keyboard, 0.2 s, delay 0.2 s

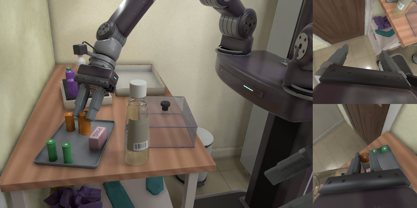R -162 303 558, -21 74 -64, -95 0 32, 27. L 224 310 321, -68 73 11, 26 11 96, 94. Camera 440, 2 43 90, 100 -5 0

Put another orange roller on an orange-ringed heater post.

R> a17 r7 w42 e6 x5
